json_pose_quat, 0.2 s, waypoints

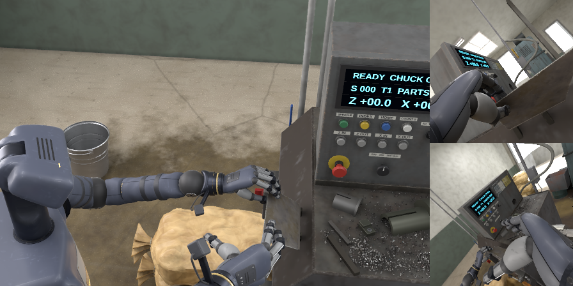R 403 -217 1510, 21 93 -30, 98 -21 6, 96, tips 15 -12 123, 21 106 124, 4 106 125, -13 107 122, -28 104 102. L 651 135 1201, 76 -39 -53, -46 25 -85, 13, tips 15 -32 125, 21 -60 126, 4 -61 125, -12 -61 122, -28 -63 109. Camera 100 -893 2308, 28 73 -62, 93 -36 -1
{"right": {"position": [0.403, -0.217, 1.510], "rotation": [0.355, -0.615, -0.521, -0.474], "gripper": 0.096, "thumb": [0.015, -0.012, 0.123], "index": [0.021, 0.106, 0.124], "middle": [0.004, 0.106, 0.125], "ring": [-0.013, 0.107, 0.122], "little": [-0.028, 0.104, 0.102]}, "left": {"position": [0.651, 0.135, 1.201], "rotation": [0.256, -0.450, 0.749, -0.413], "gripper": 0.013, "thumb": [0.015, -0.032, 0.125], "index": [0.021, -0.060, 0.126], "middle": [0.004, -0.061, 0.125], "ring": [-0.012, -0.061, 0.122], "little": [-0.028, -0.063, 0.109]}}

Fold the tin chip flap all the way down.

{"left": {"position": [0.632, 0.146, 1.169], "rotation": [0.288, -0.444, 0.719, -0.450], "thumb": [0.015, -0.033, 0.125]}}
